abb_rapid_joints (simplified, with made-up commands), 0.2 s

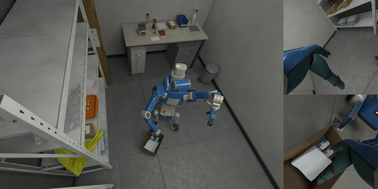R joints 72 41 -112 84 88 -45 -108, 525 -185 277, 55 -12 -83, -81 18 -56, 96, tips 15 -13 123, 22 105 124, 4 106 125. L joints 148 61 -100 55 113 -99 24, 527 225 1114, 0 0 -100, -100 0 0, 96, tips 15 12 123, 21 -106 124, 4 -106 125. Torso joints 205. Base. Camera 1094 -381 2286, -54 -3 -84, -11 99 4
T_ROB_R: MoveAbsJ [72.2,40.6,-112.4,84.0,87.7,-44.9,-107.8], v10, fine, tool0;
T_ROB_R: g_MoveTo 96.0;
T_ROB_R: Set_thumb [15.1,-12.6,122.9];
T_ROB_R: Set_index [21.6,105.3,124.4];
T_ROB_R: Set_middle [3.6,105.7,125.0];
T_ROB_L: MoveAbsJ [148.4,61.0,-100.0,55.0,113.2,-98.7,23.9], v10, fine, tool0;
T_ROB_L: g_MoveTo 96.0;
T_ROB_L: Set_thumb [15.2,12.0,123.1];
T_ROB_L: Set_index [21.2,-105.6,124.3];
T_ROB_L: Set_middle [4.1,-106.2,125.3];
Set_torso [205.3];
Set_base [0.0,0.0,0.0];

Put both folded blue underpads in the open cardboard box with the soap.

T_ROB_R: MoveAbsJ [77.5,45.6,-111.2,91.4,89.5,-48.6,-106.7], v300, fine, tool0;
T_ROB_R: Set_thumb [15.2,-11.7,122.8];
T_ROB_R: Set_index [21.5,105.5,124.6];
T_ROB_R: Set_middle [3.7,106.0,124.7];
T_ROB_L: MoveAbsJ [148.4,60.9,-100.0,54.7,113.2,-98.7,23.8], v10, fine, tool0;
Set_base [0.0,0.1,0.0];
